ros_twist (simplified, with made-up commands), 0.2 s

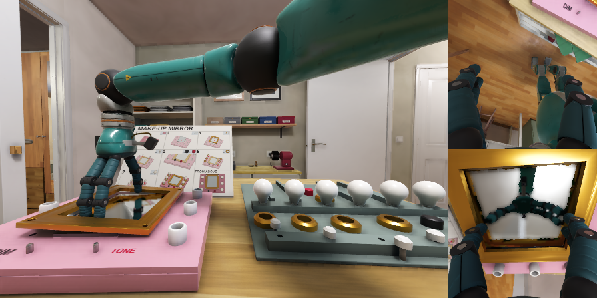R 568 72 59, 2 -1 -100, -95 32 -2, 123, tips 0 -68 147, 12 73 147, -12 73 144. L 320 301 218, 0 0 -100, 0 -100 0, 126, tips 0 75 145, 12 -74 147, -12 -74 147. Base. Head -20 2. Camera 185 -31 172, 94 -34 -3, -34 -94 0

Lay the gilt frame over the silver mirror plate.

right_twist: {linear: {x: 0.000, y: -0.001, z: -0.017}, angular: {x: 0.00, y: 0.00, z: 0.00}}
right_gripper: {position: 0.126}
right_thumb: {thumb_x: 0.000, thumb_y: 0.111, thumb_z: 0.062}
right_index: {index_x: 0.000, index_y: -0.107, index_z: 0.053}
right_middle: {middle_x: 0.000, middle_y: -0.121, middle_z: 0.065}
left_twist: {linear: {x: 0.000, y: 0.000, z: 0.000}, angular: {x: 0.00, y: 0.00, z: 0.00}}
left_gripper: {position: 0.126}
left_thumb: {thumb_x: 0.000, thumb_y: 0.000, thumb_z: 0.000}
left_index: {index_x: 0.000, index_y: 0.000, index_z: 0.000}
left_middle: {middle_x: 0.000, middle_y: 0.000, middle_z: 0.000}
cmd_vel: {linear: {x: 0.000, y: 0.000}, angular: {z: 0.00}}
head: {pan: 0.00, tilt: 0.00}
